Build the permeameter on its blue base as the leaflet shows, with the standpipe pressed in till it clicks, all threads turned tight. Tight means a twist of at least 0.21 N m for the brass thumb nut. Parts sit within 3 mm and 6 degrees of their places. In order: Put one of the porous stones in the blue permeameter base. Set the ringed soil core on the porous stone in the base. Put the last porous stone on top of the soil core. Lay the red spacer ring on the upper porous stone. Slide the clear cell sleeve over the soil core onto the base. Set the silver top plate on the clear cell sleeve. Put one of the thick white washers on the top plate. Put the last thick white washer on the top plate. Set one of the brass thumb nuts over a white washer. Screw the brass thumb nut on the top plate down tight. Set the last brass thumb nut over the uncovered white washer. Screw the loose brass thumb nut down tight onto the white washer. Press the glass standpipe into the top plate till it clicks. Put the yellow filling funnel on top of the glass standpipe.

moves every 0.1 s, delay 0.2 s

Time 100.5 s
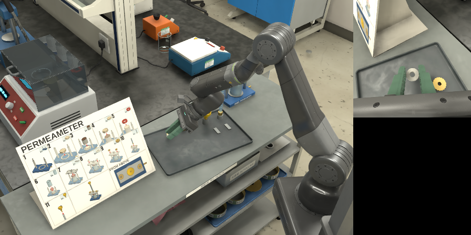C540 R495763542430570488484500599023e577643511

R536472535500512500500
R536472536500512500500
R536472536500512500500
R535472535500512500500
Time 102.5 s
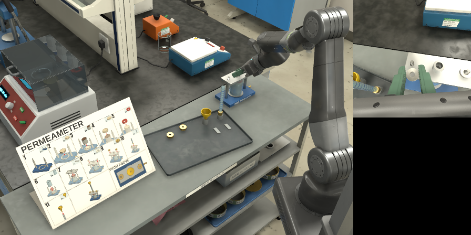C540 R563742612442570542559500581023e609636520

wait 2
R500499498
hold
R500499499
hold
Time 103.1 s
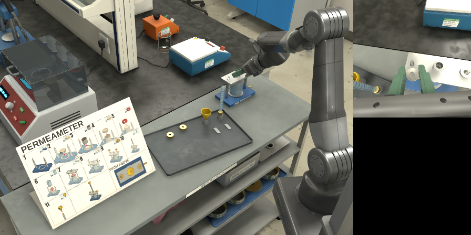C540 R563742612442570542558500581023e609636520

hold
R493499504
R485501509
R483505511
R486508510500501500500
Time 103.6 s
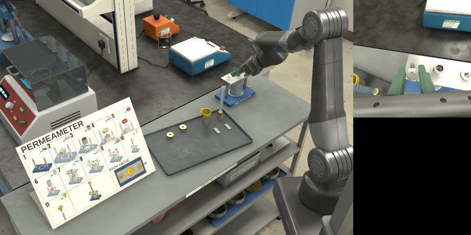C540 R560743614442570542558500581023e607637522

R492510505
R497509501
R501508499
R501508499
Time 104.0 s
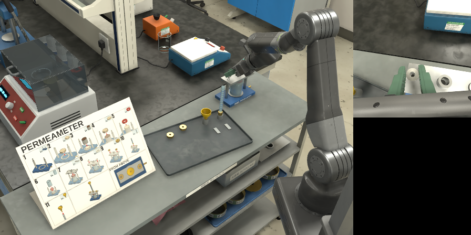C540 R556747617442570542559500581023e604640526

R500508499
R501506499
R501503499
hold
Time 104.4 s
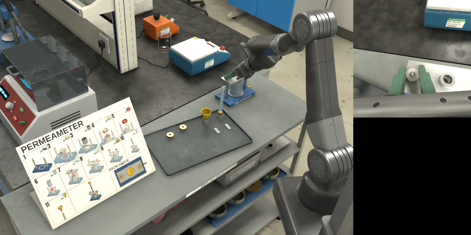C540 R556750617442570542559500581023e604641528

hold
R500499499500500500510
hold
hold
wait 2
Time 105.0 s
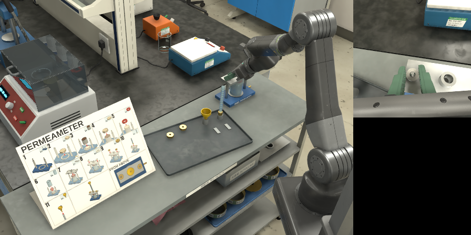C540 R556750617442570542559500581023e604642528

hold
R502498499
R506491495500499500500
R507483492501497499500
R498481492502492497500
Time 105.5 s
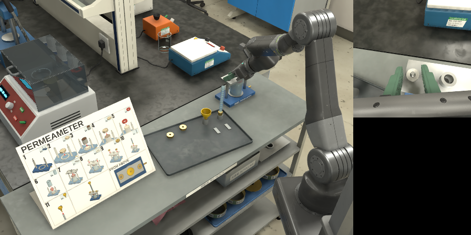C540 R556750617442570542559500581033e605641527

R487485495503486495500
R479489498504483494500
R477492499505483493500
R476493499505483493500
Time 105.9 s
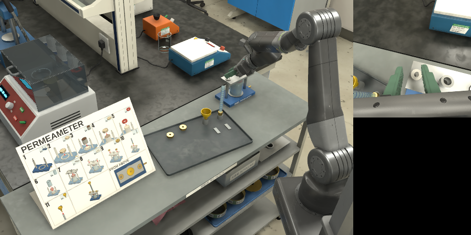C540 R554743615440572536546495588033e604639524

R477494498504483494500
R477496496504483494500
R478497495504483494500
R479499493504483494500
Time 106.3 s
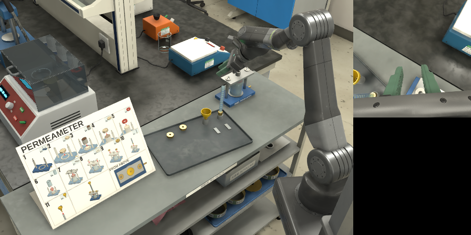C540 R543741614440576525522485597033e599642526

R480500492504483494500
R481502489505483494500
R482504488505483494517
R482504487504483494500
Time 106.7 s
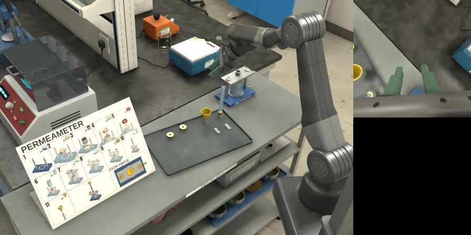C540 R534741612442580515495478597033e594644528

R482505487504483493500
R483507485504483493500
R484508484504483494500
R484508484504483494500
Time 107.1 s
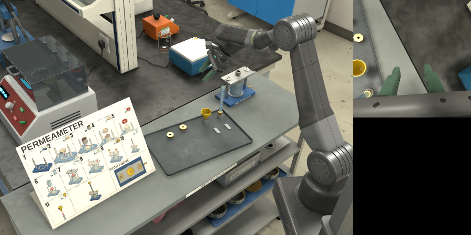C540 R526744606448585506468474591050e588647528

R484509483504483494500
R486509482504483494500
R487509483504483494500
R489510482504483494500
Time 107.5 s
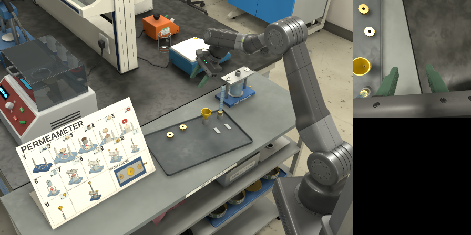C540 R518748599456590499443473578050e582650527

R490511482504483494500
R491510481504483494500
R491510481505483493500
R492511481505483493500
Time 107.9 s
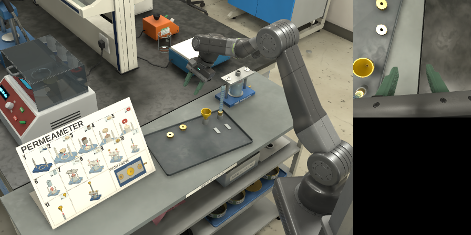C540 R513753592465594494423475559050e576652526

R494512480504483494500
R495512480504483494500
R496511480504483494500
R496511479504483493500
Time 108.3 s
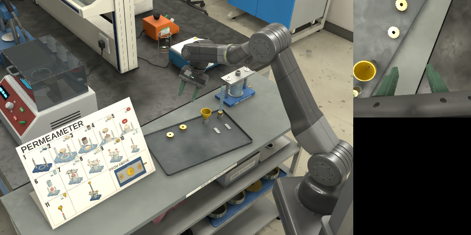C540 R510758584476597493409480536050e570654522

R498512480504483493500
R498513479504483494500
R499513479504483494500
R500512479504483494500
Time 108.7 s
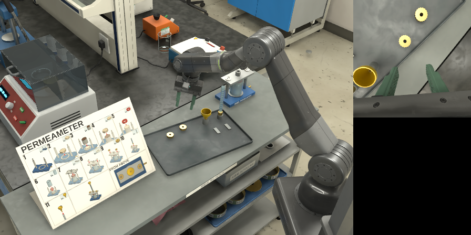C540 R508763576488599494401489510050e565655518

R500512481504484494500
R500509484503488495500
R500506489502492497500
R501502494501495499500
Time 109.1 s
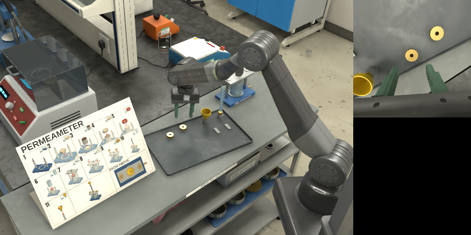C540 R507769567498600498401498486050e561656514

hold
hold
hold
R500506499
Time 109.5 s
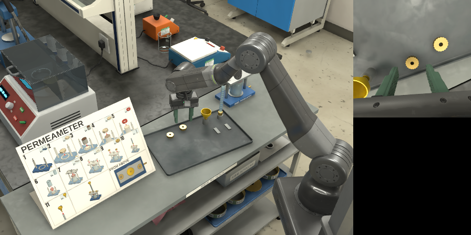C540 R507770565500600500402500480050e560656513

R500514499
R501520499501500500500
R501521500
R501517499
R501512499
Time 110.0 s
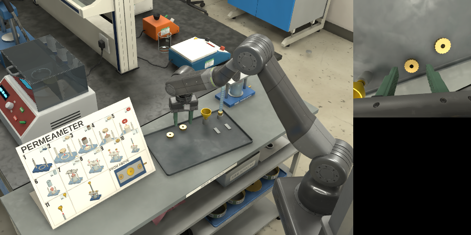C540 R507777565500600500402500480050e557659515

R501505499
hold
hold
hold
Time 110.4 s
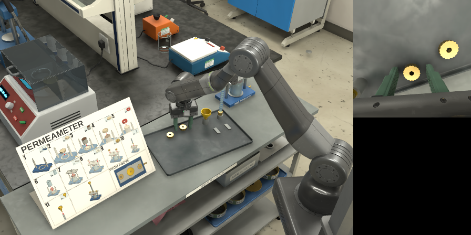C540 R507781565500600500402500480050e556661515

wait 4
R502499499500500500460
R502499499500500500460
R501499500500500500460
R501499500500500500465
hold
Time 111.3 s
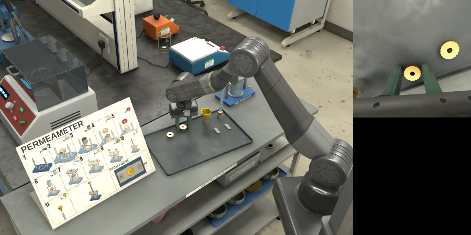C540 R507781565500600500402500480027e556661515

R501499499
R501494499
R501483500
R506472504500496500500
R514465511500489500500
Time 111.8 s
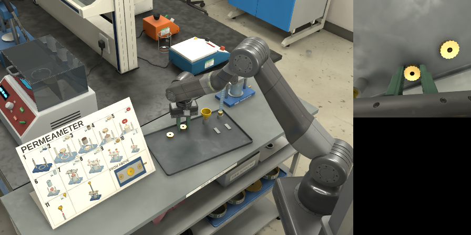C540 R507780565500600500402500480027e557660515

R520462518500485500500
R523463521500482500500
R525465522500481500500
R526467522500481500500
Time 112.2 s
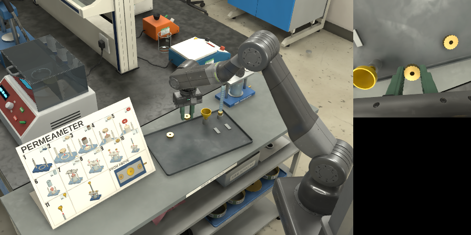C540 R513765571500600500407500464027e566652515

R527470523500481500500
R527473525500481500500
R529476527500481500500
R531479527500481500500
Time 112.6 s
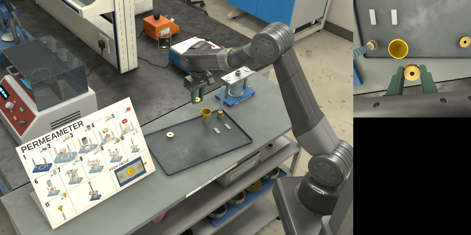C540 R524752581500600500421500438027e575647517

R532482528501481500500
R532484529501481500500
R533487530500481499500
R534489531500481500500
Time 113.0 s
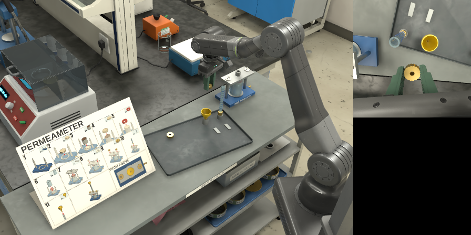C540 R537744594499600500442500419027e582646522

R535491531500481500500
R535492530501481500500
R534494531501481500500
R534497531500481500500
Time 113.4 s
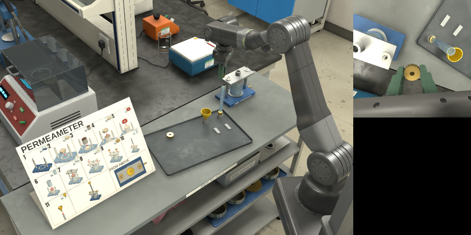C540 R552739607500600499467499406027e588648529

R534500531500481500500
R534503530501481500500
R534505530501481500500
R533507529500482500500
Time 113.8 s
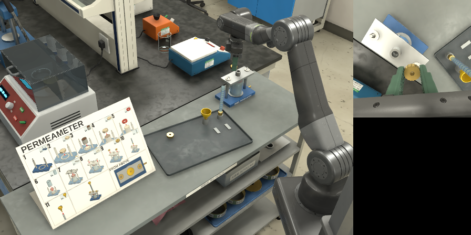C540 R566739621500600499495499400027e593652538

R529508525500484500500
R522507519501488500500
R513503511501493500500
R505500504
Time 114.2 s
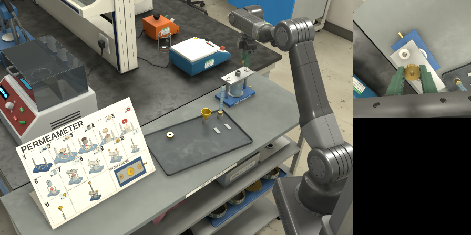C540 R579742633499600499520499402027e597658546

hold
hold
hold
hold
